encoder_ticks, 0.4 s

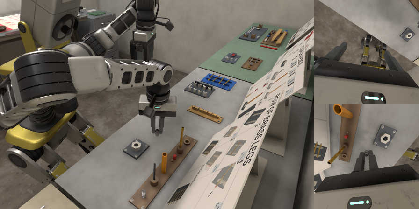R joints 127 16 -120 97 -55 70 -37, 419 -44 87, 1 0 -100, -97 -22 -1, 13. L joints 133 50 -93 118 129 -103 72, 306 178 219, 0 0 -100, 0 -100 0, 110. Torso joints 260. Base. Camera 553 -541 562, -21 78 -59, 96 28 2
3494,2230,678,3156,1418,2848,1622,13,3556,2617,989,3390,3511,881,2863,110,260,0,0,2048

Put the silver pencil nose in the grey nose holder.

3535,2298,645,3352,1376,2772,1732,9,3557,2616,990,3389,3512,880,2863,110,259,0,0,2048
